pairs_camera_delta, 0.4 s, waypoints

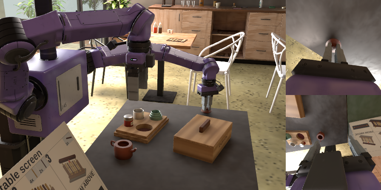R -13 -14 965, -1 93 36, -25 34 -91, 94. L 319 63 1601, 0 93 36, -95 11 -29, 15. Base. Camera 657, 1 -93 -36

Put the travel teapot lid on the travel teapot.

R: position x=-1 y=+0 z=+0 | L: position x=-61 y=-4 z=-68 rotation rx=+0.0 ry=-0.2 rz=+0.4 grip=-15 | base forward=+0 left=+0 turn_left=+0.0
